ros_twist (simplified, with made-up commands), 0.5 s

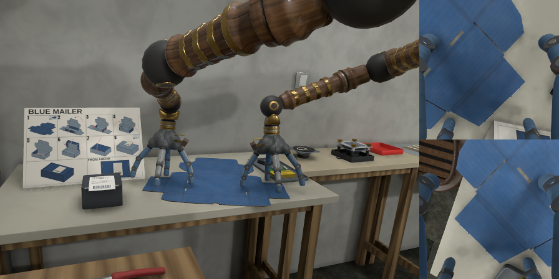R 606 -110 39, -20 4 -98, 84 -51 -19, 195, tips 0 -110 179, 109 0 179, 0 109 179, -109 0 179. L 819 243 38, -13 16 -98, -84 50 19, 195, tips 0 110 179, 110 0 179, 0 -110 179, -110 0 179. Base. Camera -192 643 457, 84 -49 -24, -50 -87 5

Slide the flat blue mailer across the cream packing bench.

right_twist: {linear: {x: 0.000, y: 0.002, z: -0.016}, angular: {x: 0.00, y: 0.00, z: 0.00}}
right_gripper: {position: 0.195}
right_thumb: {thumb_x: 0.000, thumb_y: 0.000, thumb_z: 0.000}
right_index: {index_x: 0.000, index_y: 0.000, index_z: 0.000}
right_middle: {middle_x: 0.000, middle_y: 0.000, middle_z: 0.000}
right_ring: {ring_x: 0.000, ring_y: 0.000, ring_z: 0.000}
left_twist: {linear: {x: -0.003, y: 0.000, z: -0.015}, angular: {x: 0.00, y: 0.00, z: 0.00}}
left_gripper: {position: 0.195}
left_thumb: {thumb_x: 0.000, thumb_y: 0.000, thumb_z: 0.000}
left_index: {index_x: 0.000, index_y: 0.000, index_z: 0.000}
left_middle: {middle_x: 0.000, middle_y: 0.000, middle_z: 0.000}
left_ring: {ring_x: 0.000, ring_y: 0.000, ring_z: 0.000}
cmd_vel: {linear: {x: 0.000, y: 0.000}, angular: {z: 0.000}}
